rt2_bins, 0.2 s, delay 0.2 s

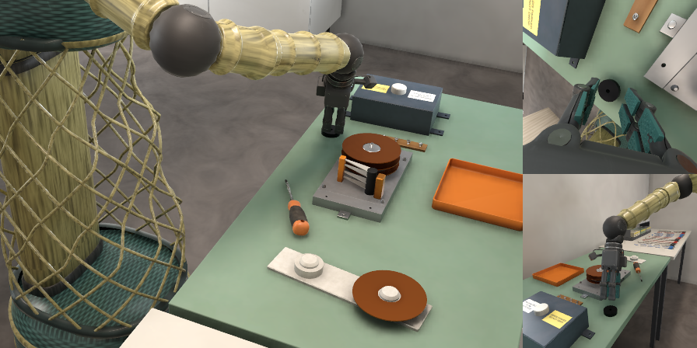R 658 122 878, -14 40 -91, 21 -88 -42, 45. Camera 1088 -1363 1701, -32 78 -54, 92 40 3

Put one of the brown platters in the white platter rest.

0 130 117 134 134 181 59 173
